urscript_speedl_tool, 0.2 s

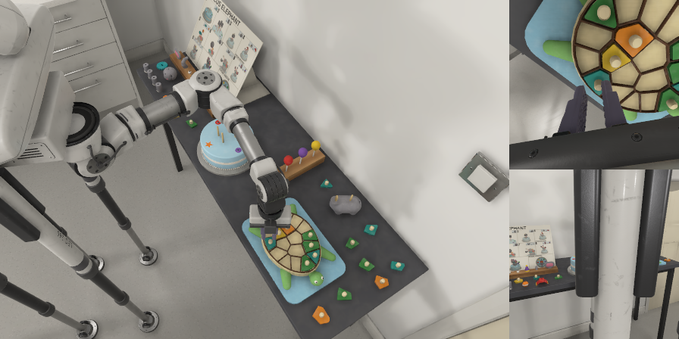R 44 970 428, 0 99 -13, 100 0 -1, 20. Base. Camera 1828, 0 83 56, 100 0 0

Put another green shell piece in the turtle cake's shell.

speedl(in_tool([0.148, -0.123, -0.107, 0.08, 0.05, 0.63]), a=5)
rq_move(188)
set_base([0.000, 0.000, 0.00])
